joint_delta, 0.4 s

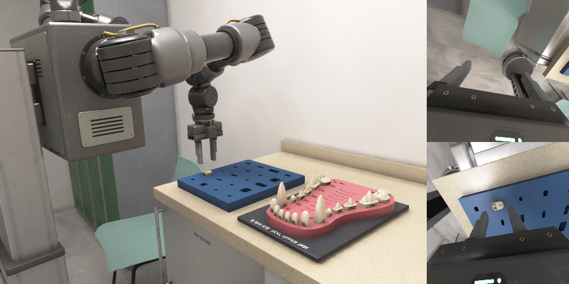R joints 99 -2 -110 101 -69 6 -74, 447 0 87, 0 0 -100, 100 -8 0, 43. L joints -23 130 19 118 -63 28 140, 414 457 268, 0 0 -100, 0 -100 0, 110. Torso joints 811. Base. Camera -233 -853 400, 62 75 -23, 76 -65 -5

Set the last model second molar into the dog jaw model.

R487499491495507489487500 L499500500499500500500500 B500500500
